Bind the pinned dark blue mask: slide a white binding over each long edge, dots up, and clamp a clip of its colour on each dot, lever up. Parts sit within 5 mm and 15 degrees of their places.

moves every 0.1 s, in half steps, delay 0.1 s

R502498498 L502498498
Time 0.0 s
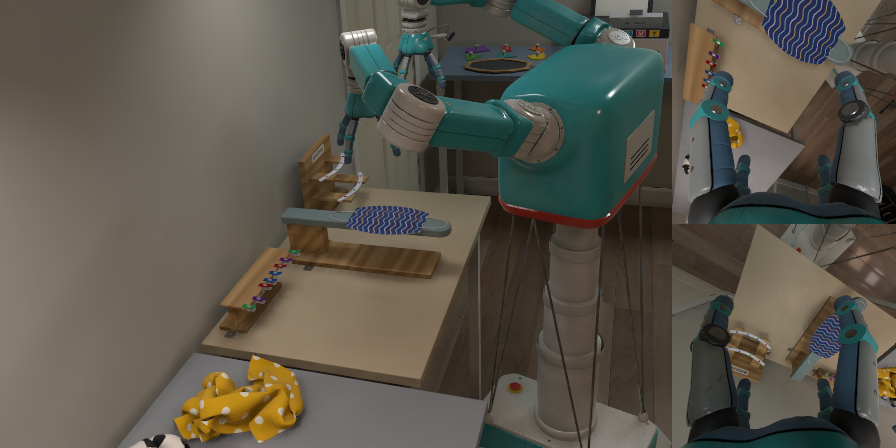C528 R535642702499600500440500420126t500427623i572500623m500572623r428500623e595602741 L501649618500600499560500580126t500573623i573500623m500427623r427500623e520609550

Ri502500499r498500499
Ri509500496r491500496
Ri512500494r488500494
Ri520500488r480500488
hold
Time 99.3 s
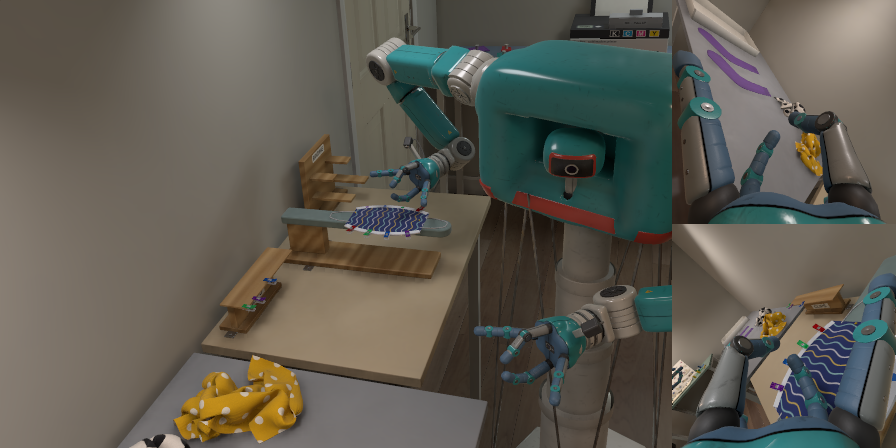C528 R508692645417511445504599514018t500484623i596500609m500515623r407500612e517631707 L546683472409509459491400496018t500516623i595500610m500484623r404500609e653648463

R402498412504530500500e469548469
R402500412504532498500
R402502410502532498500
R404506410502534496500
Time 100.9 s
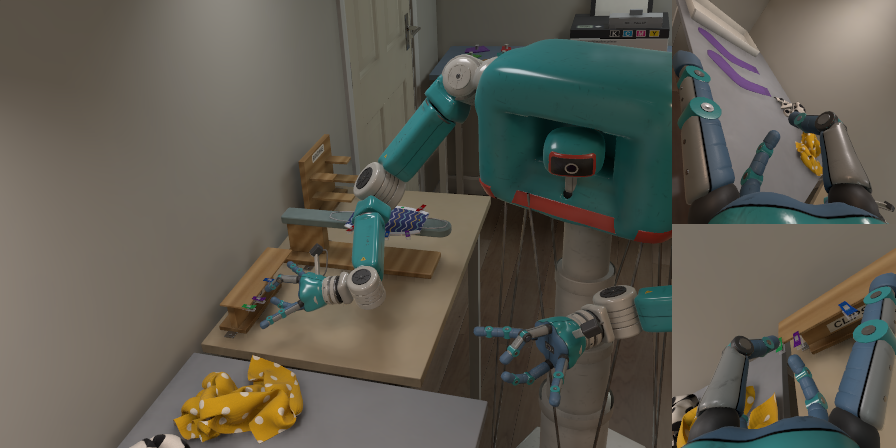C528 R439716577406515531519598510019t500484623i596500609m500516623r407500611e506682629 L546683472409510459491400496018t500516623i595500610m500484623r404500609e653647464

R482514482500508500500
R492506494
hold
R500496502
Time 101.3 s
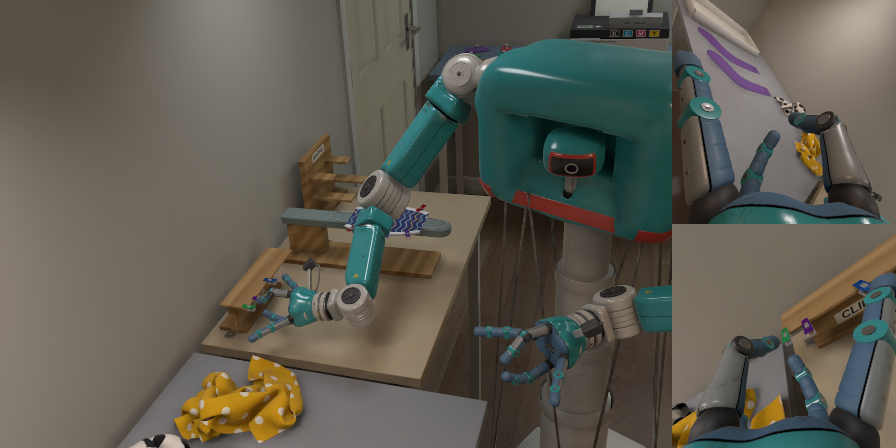C528 R437717576407515533519598509019t500484623i596500609m500516623r407500612e507681622 L546683472409510459491400496018t500516623i595500610m500484623r404500609e653647464

hold
R498498502
R494504506
R486508508
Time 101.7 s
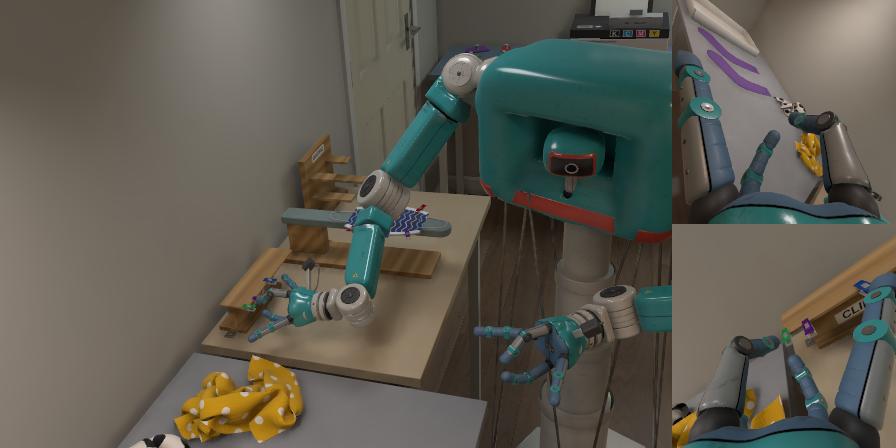C528 R436718576407515533519598509019t500484623i596500609m500516623r407500611e507681622 L546683472409510459491400496018t500516623i595500610m500484623r404500609e653647464

R480508510
R478506509500500498500
R482502510
R486500508t500505500m500497501
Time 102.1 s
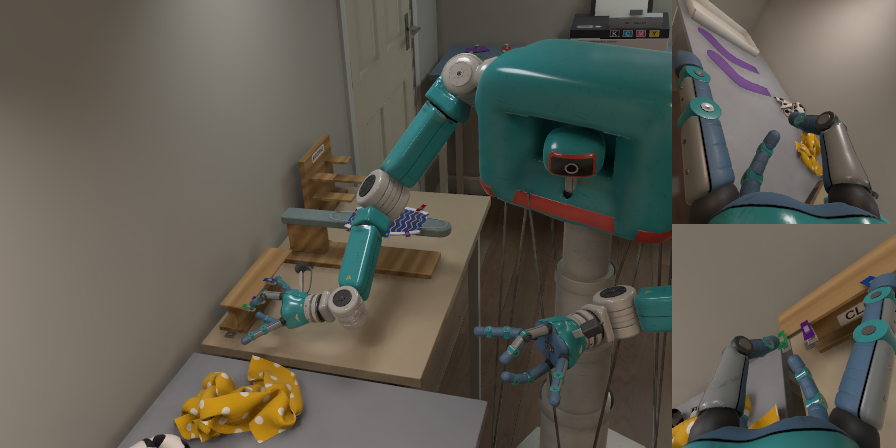C528 R432720578407516533520597510019t500484623i596500609m500516623r407500611e506681622 L546683472409510459491400496018t500516623i595500610m500484623r404500609e653647464

R492498504m500496501
Rt500506500m500495500
Rt500506500m500494500
Rt500500499m500494499
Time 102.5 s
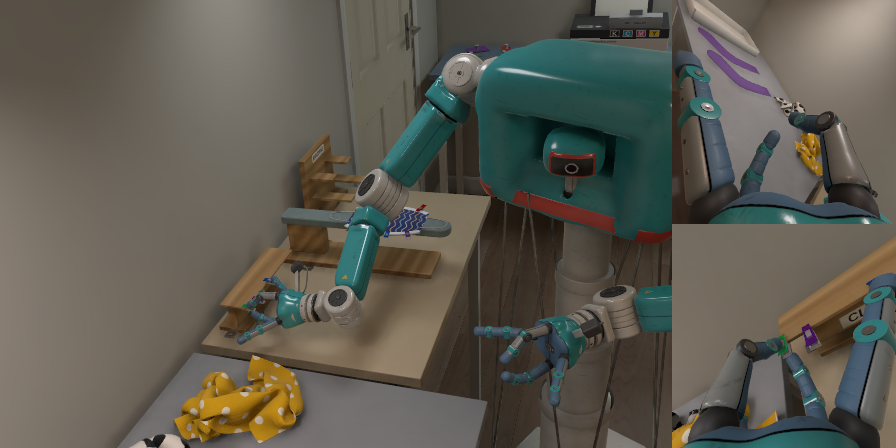C528 R431720578407516533520597509008t500490624i596500609m500511624r407500611e506680621 L546683472409510459491400496018t500516623i595500610m500484623r404500609e653647464

Rt500499499m500494499
Rt500507496m500491495r497500497
Rt500519489i496500503m500480486r499500499
Rt500527482i495500504m500471475r502500501
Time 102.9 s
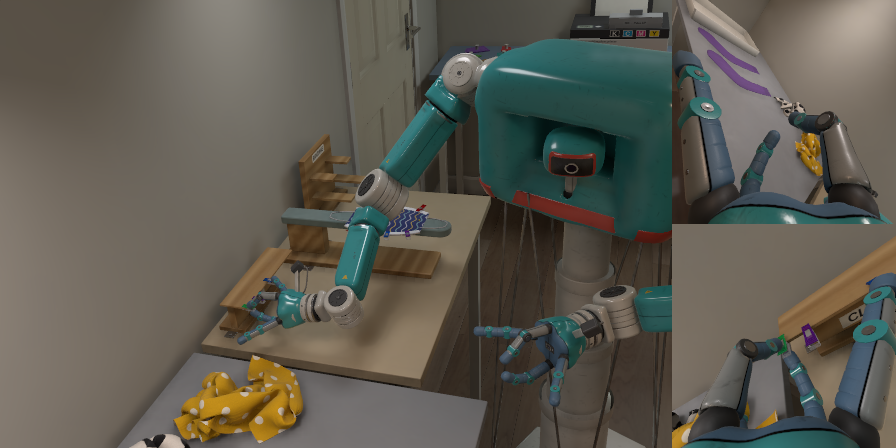C528 R431720578407516533520597509005t500490623i595500609m500508623r408500612e506680621 L546683472409510459491400496018t500516623i595500610m500484623r404500609e653647464

Rt500527480i495500504m500468471r504500503
Rt500524482i495500504r504500503
R504498500i495500504m500470474r503500502
R508498500i494500504
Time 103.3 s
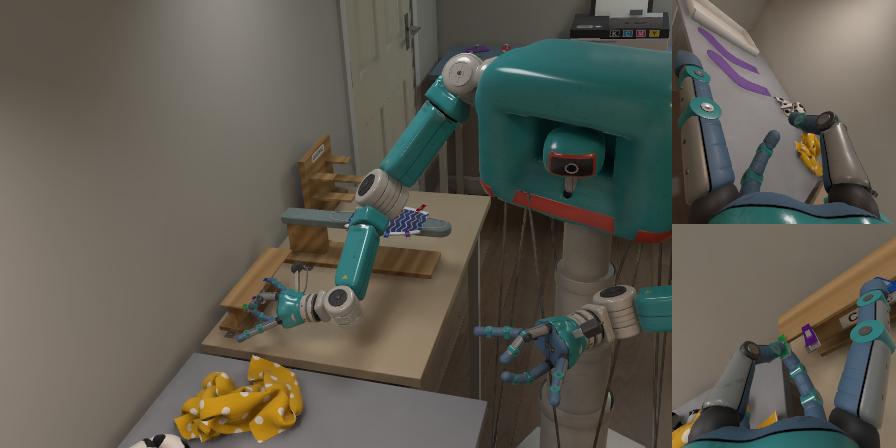C528 R431720578407516533520597509000t500493622i589500615m500507621r415500618e506680621 L546683472409510459491400496018t500516623i595500610m500484623r404500609e653647464

R516496496i494500504
R524496493i494500504r499500499
R532492497500498502500i494500503
R538484507500494502500i494500503
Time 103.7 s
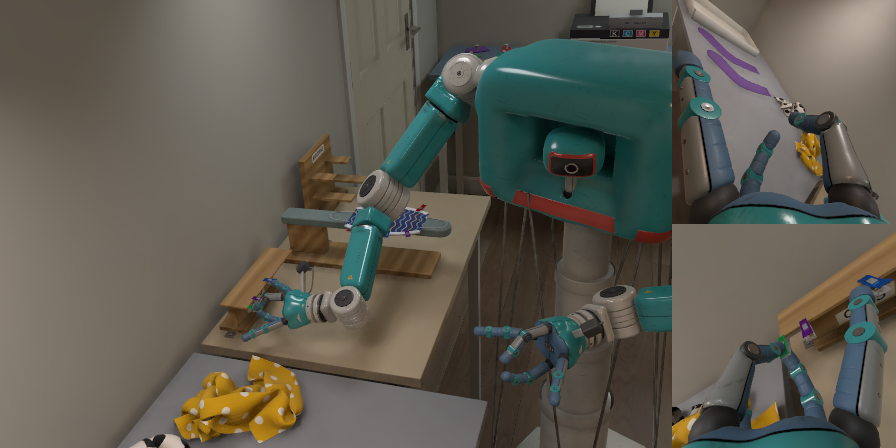C528 R436719577407516532520598510000t500493622i583500618m500507621r418500620e507682623 L546683472409510459491400496018t500516623i595500610m500484623r404500609e653647464

R541470527500488500500
R543456547498480500500i495500502
R542444567498472502500
R542434579496466502500
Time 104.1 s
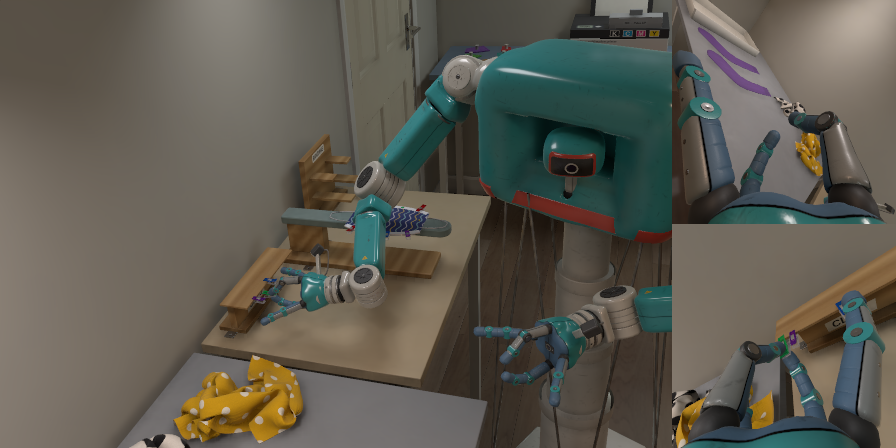C528 R446710588402516515518598512000t500493622i576500621m500507621r419500620e504681645 L546683472409509459491400496018t500516623i595500610m500484623r404500609e653647464

R548430587496464502500e482438654
R554432593496460502500
R560440597496458502500
R568450600496458502500
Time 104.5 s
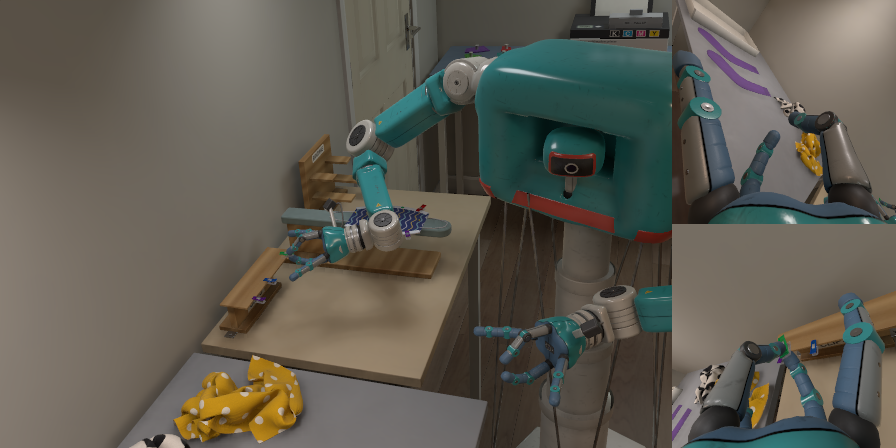C528 R456698605402515488513598514000t500493622i576500621m500507621r419500620e503663679 L546683472409509459491400496018t500516623i595500610m500484623r404500609e653647464

R576462602496458502500
R580472602496460502500
R582482600498460502500
R584490600498460502500
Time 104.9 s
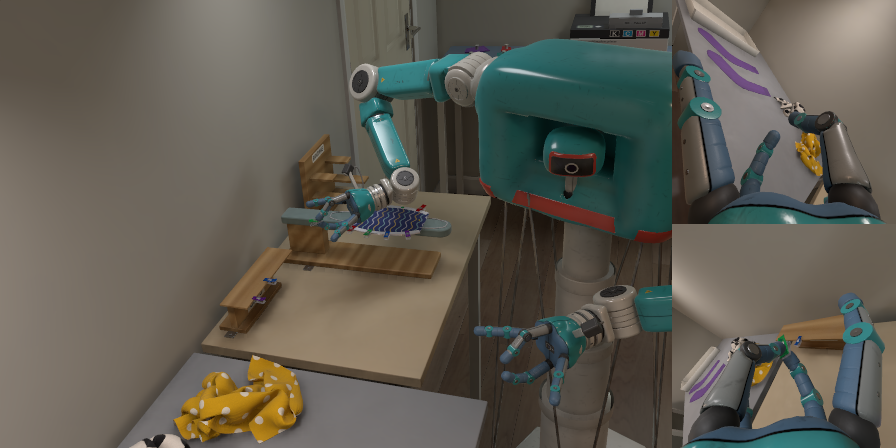C528 R476692629412514455507598516000t500493622i576500621m500507621r419500620e508634699 L546683472409509459491400496018t500516623i595500610m500484623r404500609e653647464

R586496600496462502500
R586498598496464502500
R588498596496464502500
R588498596496466502500
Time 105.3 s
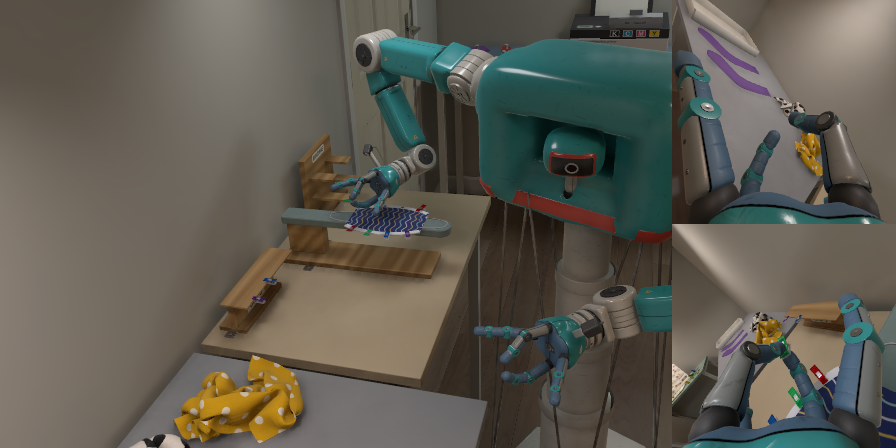C528 R494692648426512434503599515000t500493622i576500621m500507621r419500620e512619703 L546683472409509459491400496018t500516623i595500610m500484623r404500609e653648464

R588500596496468502500
R590502596496468502500e520514516
R586508592498468502500e528526521
R578518582498472502500e535536527
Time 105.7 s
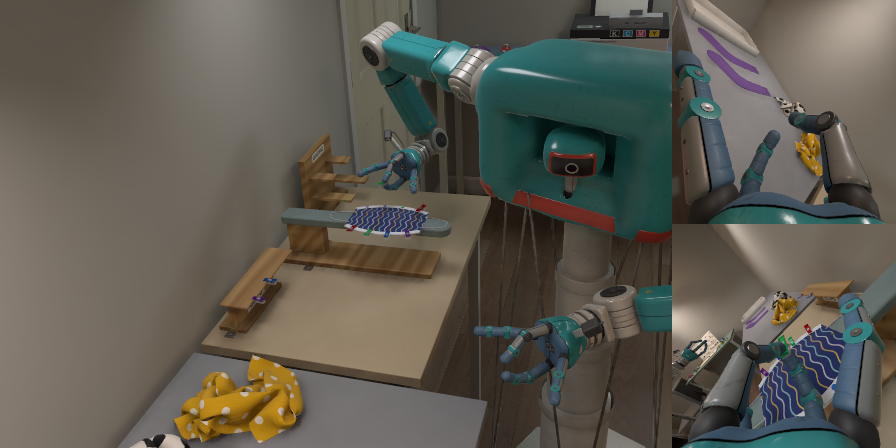C528 R513693668444510418498599513000t500493622i576500621m500507621r419500620e517621707 L546683472409509459491400496018t500516623i595500610m500484623r404500609e653648463

R568532570498476500500t500524482m500471475
R549548549498482500500 L500496502
R527560529498490502500
R510562506500496502500
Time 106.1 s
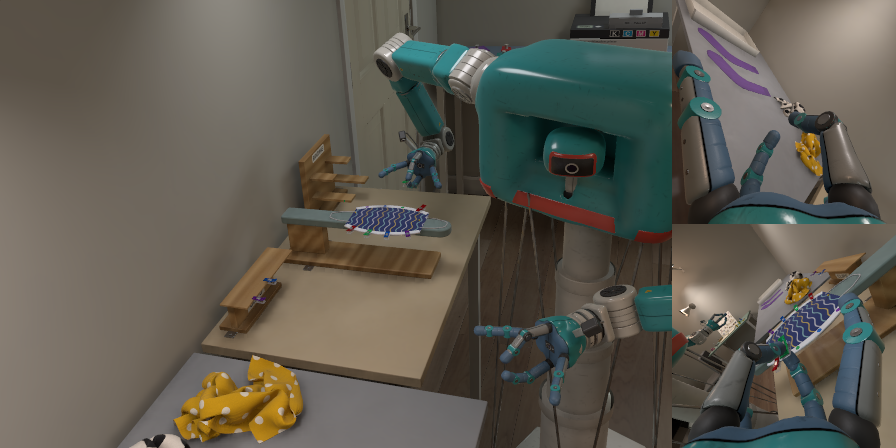C528 R525704680456509411496599511000t500493622i576500621m500507621r419500620e526632712 L546683472409509459491400496018t500516623i595500610m500484623r404500609e653648463

R498552494
R496532490
R496514492
R498504496 L500498500
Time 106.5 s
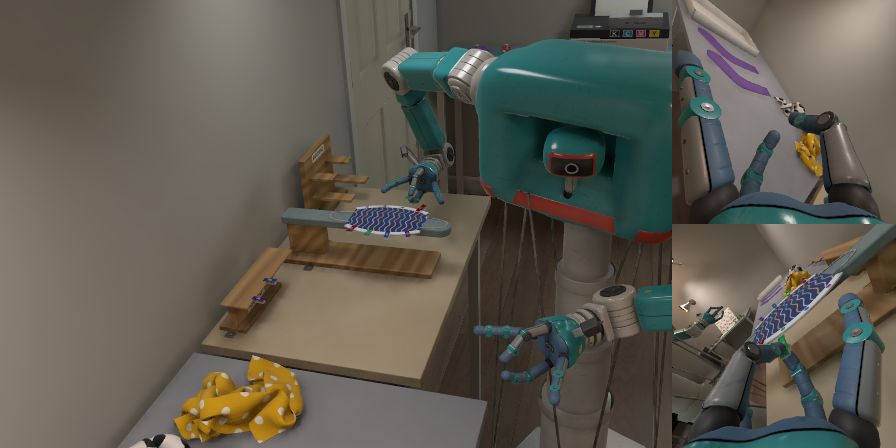C528 R524712678456509411496599512000t500493622i576500621m500507621r419500620e528639712 L546683472409509459491400496018t500516623i595500610m500484623r404500609e653648464

hold
hold
R500498500
hold
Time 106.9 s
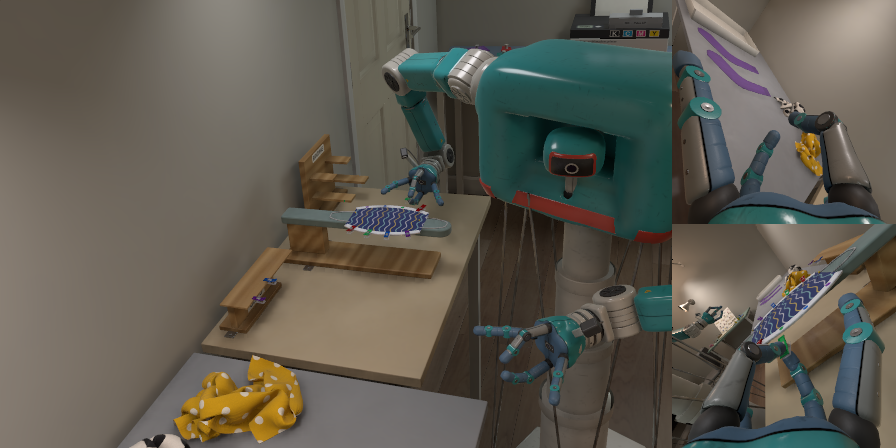C528 R524712678456509411496599512000t500493622i576500621m500507621r419500620e528639712 L546683472409509459491400496018t500516623i595500610m500484623r404500609e653648464

hold
R500500498
hold
hold
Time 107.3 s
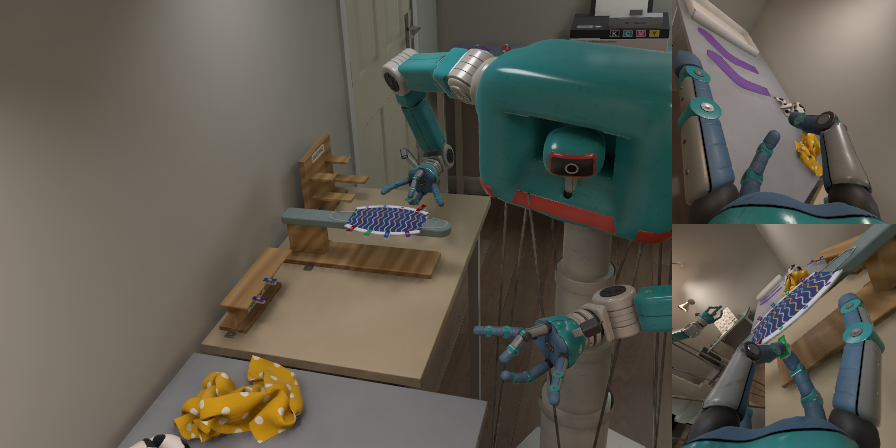C528 R524712678456509411496599512000t500493622i576500621m500507621r419500620e528639712 L546683472409509459491400496018t500516623i595500610m500484623r404500609e653648464

hold
hold
R498498498
R498496494
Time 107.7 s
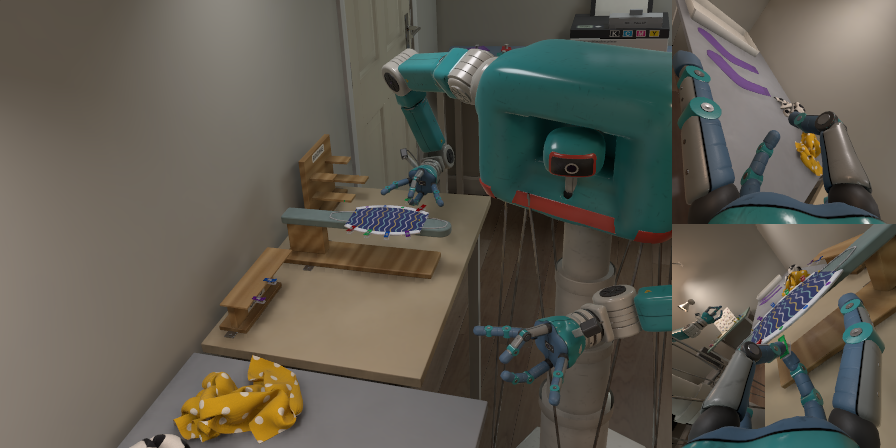C528 R524712677456509411496599512000t500493622i576500621m500507621r419500620e528639712 L546683472409509459491400496018t500516623i595500610m500484623r404500609e653648464

R496496492
R496498490
R496498490
R496498492500498500500
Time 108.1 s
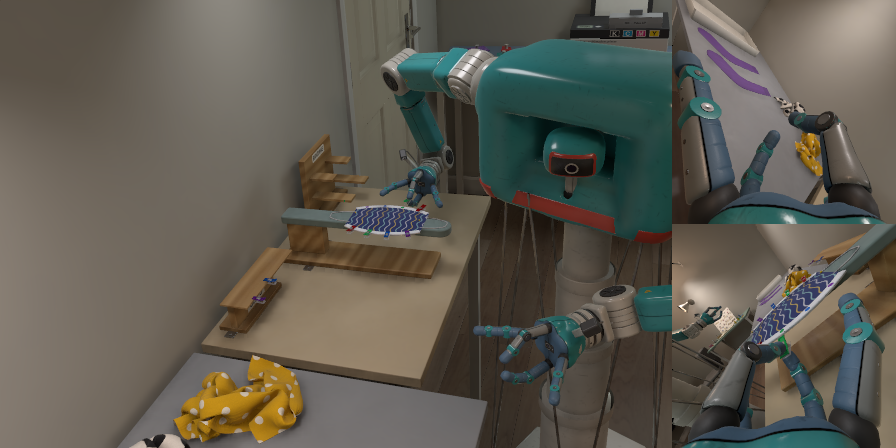C528 R523712675456509411496599512000t500493622i576500621m500507621r419500620e527639711 L546683472409509459491400496018t500516623i595500610m500484623r404500609e653648464

R496498492
R496496492
R496496492
R496498492
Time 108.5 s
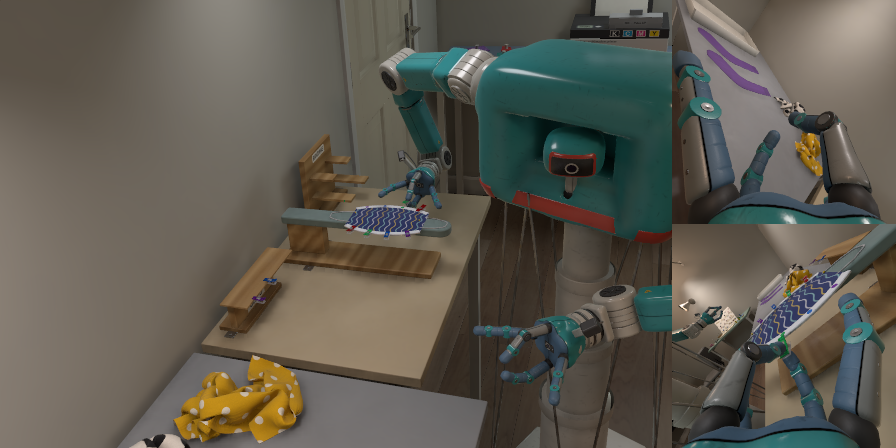C528 R522712673457509410496599512000t500493622i576500621m500507621r419500620e526638711 L546683472409509459491400496018t500516623i595500610m500484623r404500609e653648464

R496498490
R496498490
R496498492
R496498492
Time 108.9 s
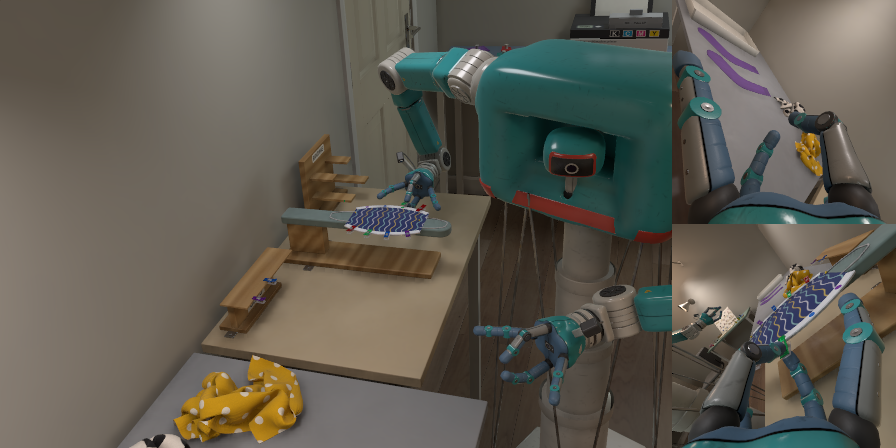C528 R521712671456509410496599512000t500493622i576500621m500507621r419500620e525638711 L546683472409509459491400496018t500516623i595500610m500484623r404500609e653648464

R496498492
R498498494
hold
R500498500t500515490m500481487r498500499
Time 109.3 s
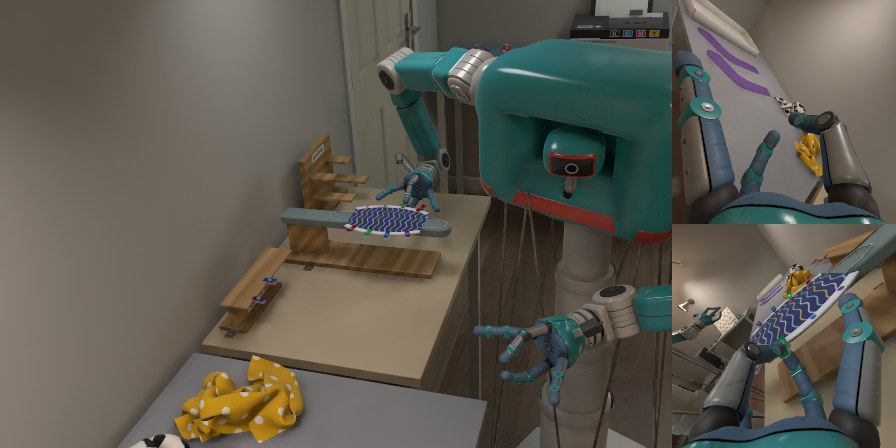C528 R521712670456509410496599512000t500493622i576500621m500507621r419500620e525638710 L546683472409509459491400496018t500516623i595500610m500484623r404500609e653648464

R500498500t500503498m500496498r499500500
R500498498t500499500m500501500
R500498498t500498500m500502500
Rt500498499m500501499
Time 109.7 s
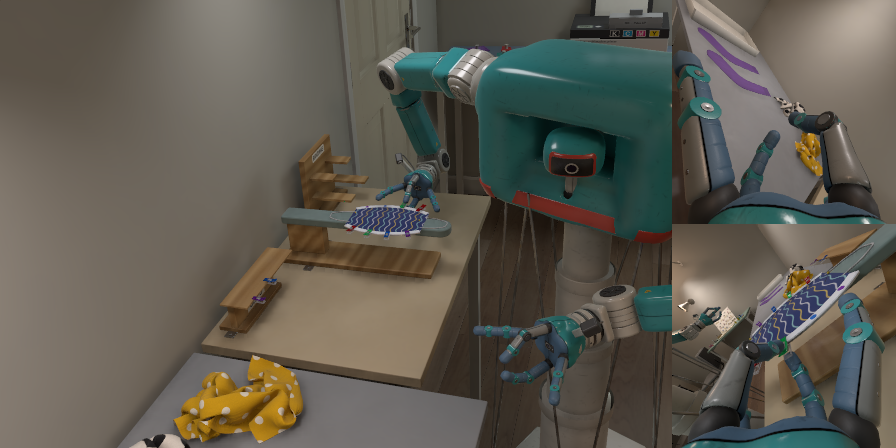C528 R521712670457509410496599512007t500490623i576500621m500511623r419500620e525638710 L546683472409509459491400496018t500516623i595500610m500484623r404500609e653648464

Rt500494499i504500498m500505499r497500498
Rt500489500i512500494m500510500r492500494
Ri513500493m500511501r489500492
Rt500494501i515500491m500507501r489500492
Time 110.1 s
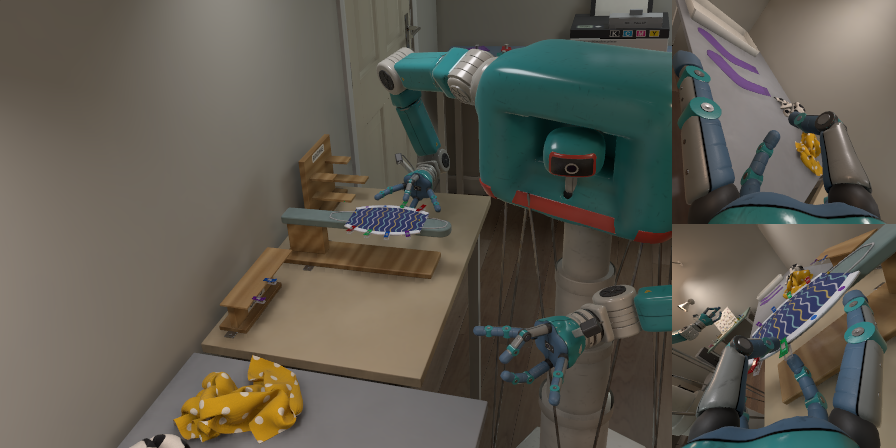C528 R521712670457509410496599512024t500481623i585500617m500518622r413500616e525638710 L546683472409509459491400496018t500516623i595500610m500484623r404500609e653648464

R502498502i510500493r492500494
R504498506i507500494r495500496
R506498514
R509498522i502500498
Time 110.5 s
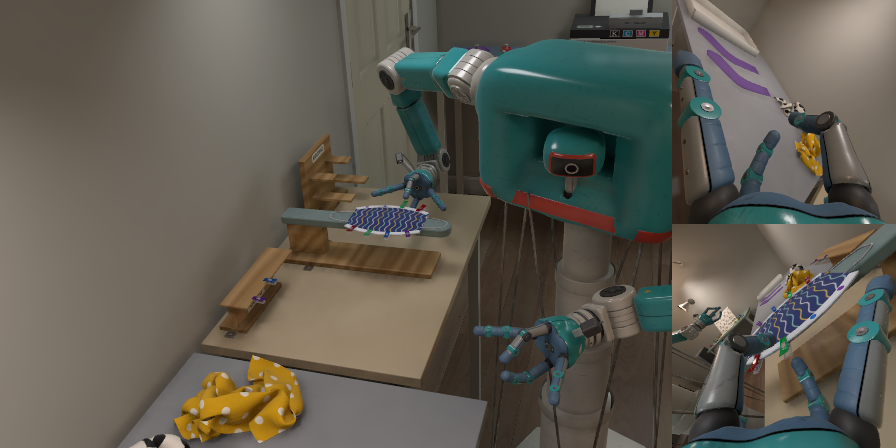C528 R521712672457509410496599512029t500479623i593500612m500521623r405500609e525638711 L546683472409509459491400496018t500516623i595500610m500484623r404500609e653648464

R513492526t500505500m500496501r499500499
R515478528
R509460522m500496500
R498442508500504500500t500505498i502500498m500493497
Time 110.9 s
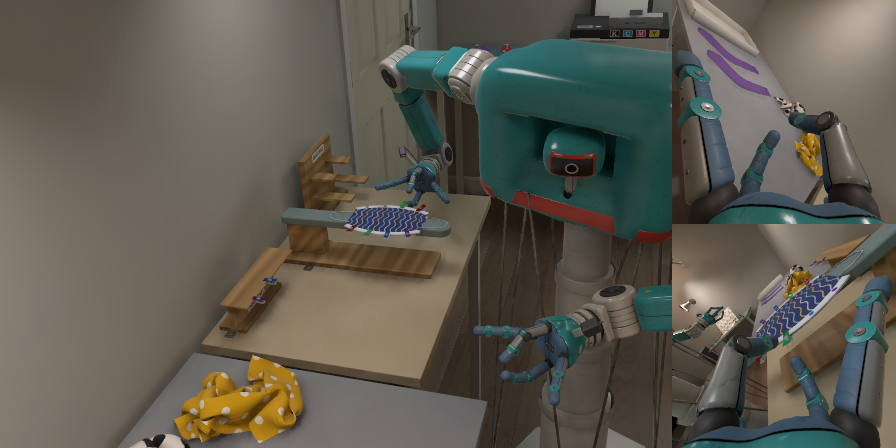C528 R524706677456509411496599512020t500484623i594500611m500517623r405500610e526635711 L546683472409509459491400496018t500516623i595500610m500484623r404500609e653648464

R480432490500510500500t500501500i503500497m500498500r498500498
R457436465500518500500
R437448443500524500500i502500498
R420466424502530498500
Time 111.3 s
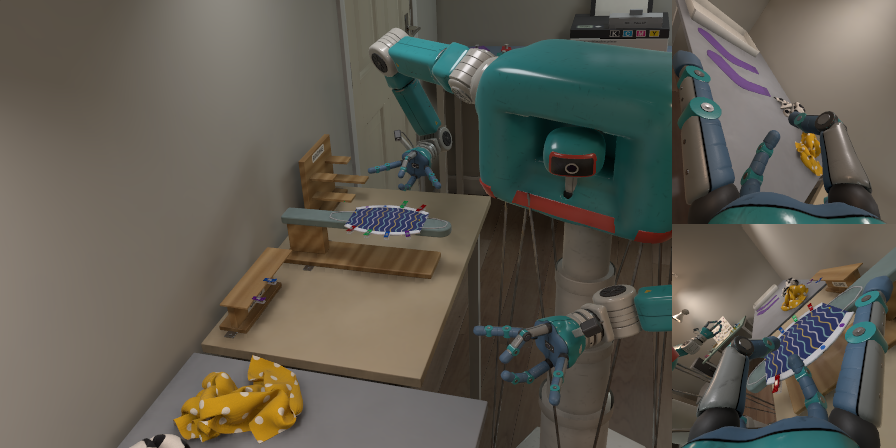C528 R513694668443510418498599513018t500484623i593500611m500516623r405500610e519622708 L546683472409509459491400496018t500516623i595500610m500484623r404500609e653648464

R406482414502536498500
R402490410502540500500i502500498
R402494410504542500500
R402496410504544498500i502500498
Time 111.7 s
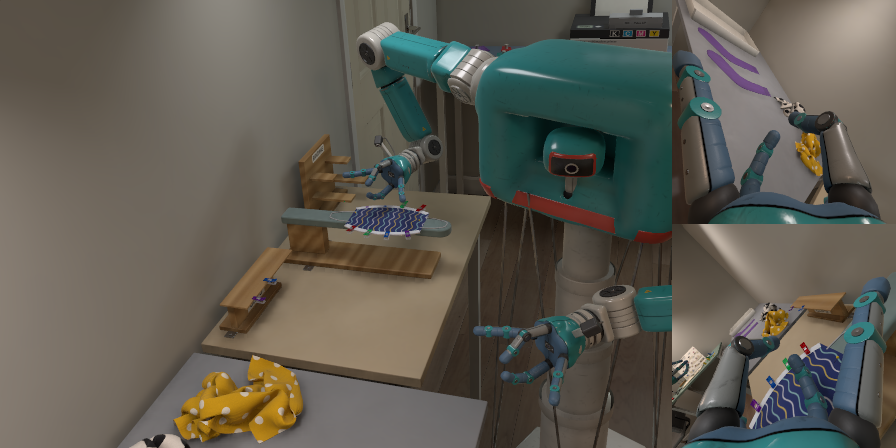C528 R493692651424511436502599515018t500484623i592500612m500516624r405500610e512619703 L546683472409509459491400496018t500516623i595500610m500484623r404500609e653648464

R402498410504546498500i502500498e478548483
R402502408504550498500i504500496e478576481
R406506408504552498500e481610472
R410512406504556498500e481644450
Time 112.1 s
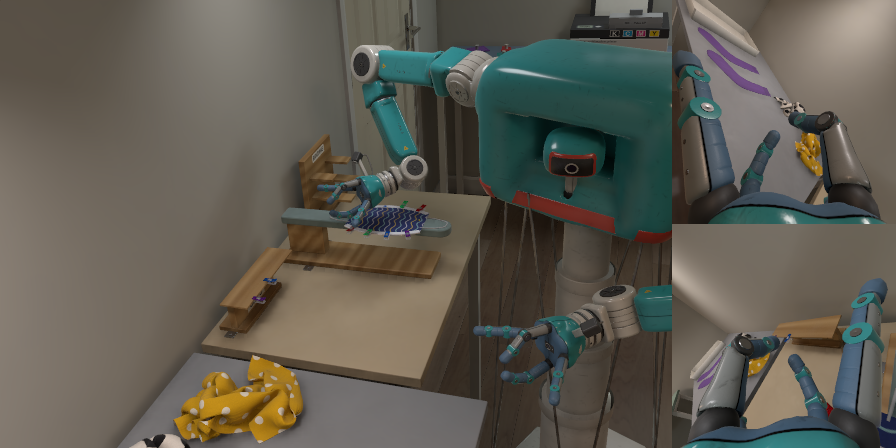C528 R471692631406513469509599514018t500484623i592500613m500516624r405500610e508636699 L546683472409510459491400496018t500516623i595500610m500484623r404500609e653648464

R418522408504556498500e480658418
R430536410504552496500
R442550419504548496500
R454562431504542498500
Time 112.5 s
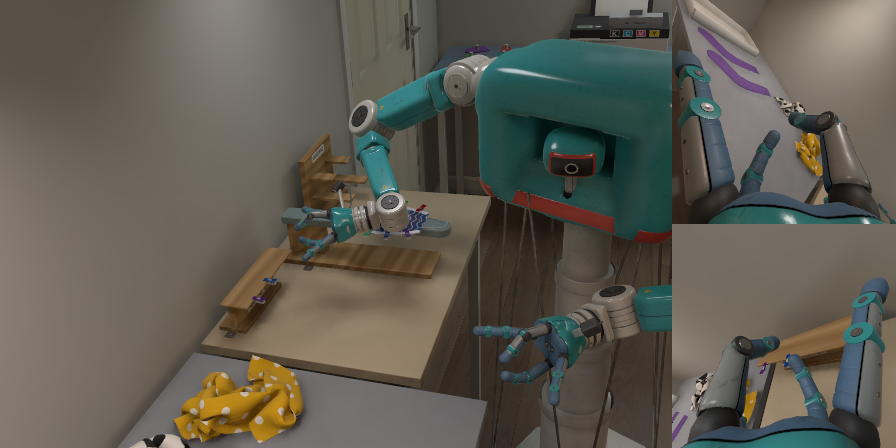C528 R454700613402515508516598512018t500484623i592500612m500516624r405500610e504668677 L546683472409510459491400496018t500516623i595500610m500484623r404500609e653648464

R465568441504534498500
R477564455502526498500
R483554468502520500500
R488538480500514500500
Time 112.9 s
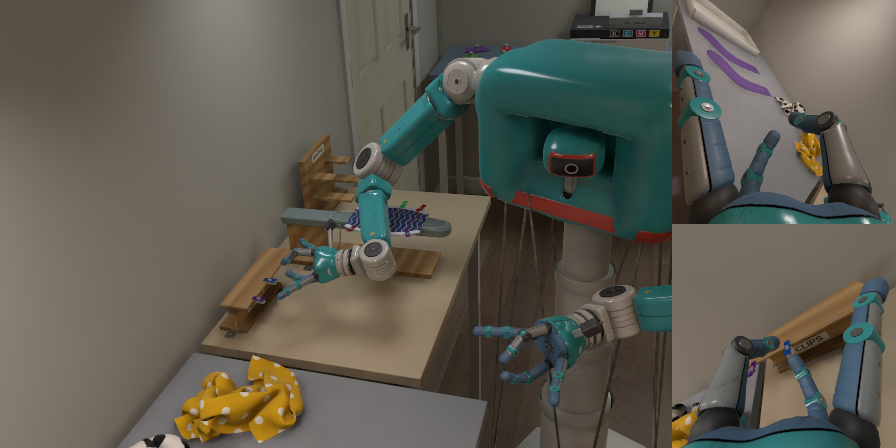C528 R448715602406515531519598510018t500484623i592500612m500516624r405500610e506681654 L546683472409510459491400496018t500516623i595500610m500484623r404500609e653648464

R494520488500508500500
R498508496
hold
hold
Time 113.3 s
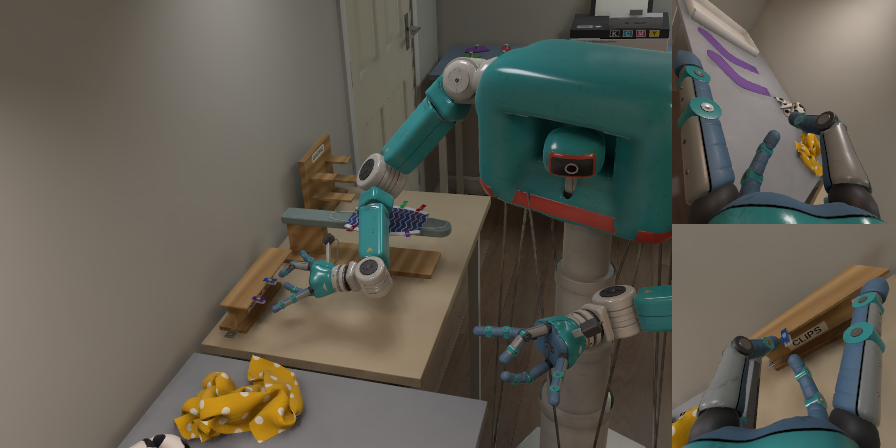C528 R447717601407515533519598510018t500484623i592500612m500516624r405500610e507683650 L546683472409510459491400496018t500516623i595500610m500484623r404500609e653648464

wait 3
R502496502
hold
hold
R492502504
R484508508
